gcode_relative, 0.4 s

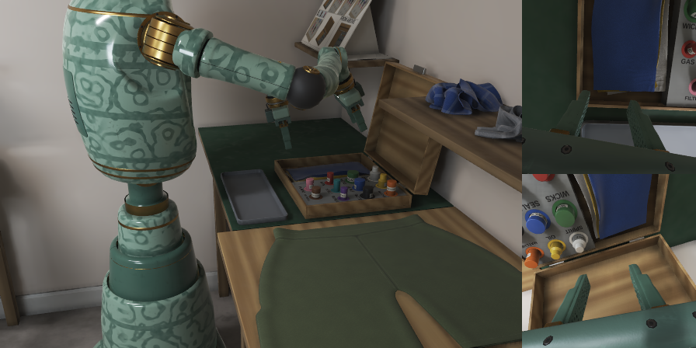R 600 -167 195, 47 2 -88, 17 98 11, 53. L 437 -33 117, 21 -8 -97, -34 -94 0, 50. Base. Camera -202 -1396 630, 35 86 -38, 93 -38 -1

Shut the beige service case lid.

T1 G91 G1 X13.3 Y-10.9 Z77.2 A-4.9 B-7.0 C-0.1 S66.5
T2 G91 G1 X-3.3 Y59.5 Z18.8 A-1.8 B-3.2 C-10.9 S69.3
